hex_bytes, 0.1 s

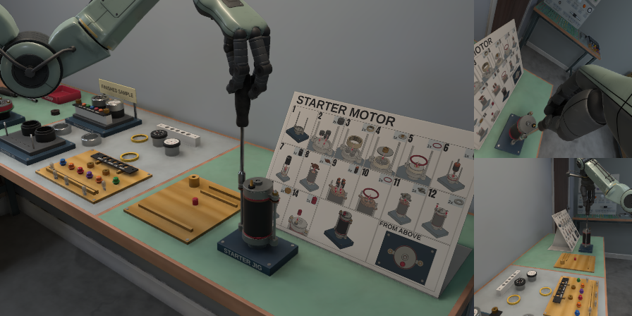R 10 247 841, 0 100 0, 66 0 -75, 9, tips 19 53 146, 28 69 150, 9 91 153, -17 64 144. Base. Camera 580, 0 42 91, 100 1 0

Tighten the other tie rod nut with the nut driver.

7FF8077FF7FF80981FFFF8008008008008128028058248068007F17F9800800800
